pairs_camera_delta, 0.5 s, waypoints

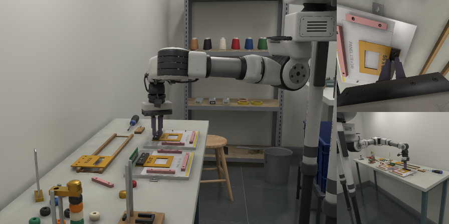R -44 80 1471, 0 98 22, -95 7 -30, 13. Base. Camera 425, -1 -98 -21

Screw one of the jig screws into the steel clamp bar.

position x=+0 y=+0 z=+0 rotation rx=-0.4 ry=-56.7 rz=-12.6 | base forward=+0 left=+0 turn_left=+0.0
